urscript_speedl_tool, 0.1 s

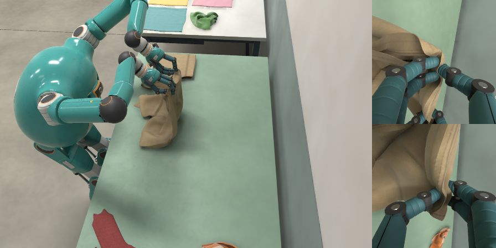R -97 1045 1094, 69 72 -6, 71 -70 -6, 0, tips 0 2 140, 12 16 145, -12 15 146. L -83 1026 1212, 69 72 -4, 72 -69 -5, 0, tips 0 13 143, 12 -1 144, -12 0 142. Base. Camera 2099, -2 75 66, 100 3 0

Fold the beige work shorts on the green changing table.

speedl(in_tool([0.001, 0.036, 0.100, 0.00, 0.00, 0.00]), a=5) # right
rq_move(255) # right
set_thumb([0.000, 0.000, 0.000]) # right
set_index([0.000, 0.000, 0.000]) # right
set_middle([0.000, 0.000, 0.000]) # right
speedl(in_tool([-0.006, 0.036, 0.103, 0.00, 0.00, 0.00]), a=5) # left
rq_move(255) # left
set_thumb([0.000, 0.000, 0.000]) # left
set_index([0.000, 0.000, 0.000]) # left
set_middle([0.000, 0.000, 0.000]) # left
set_base([0.000, 0.000, 0.00])
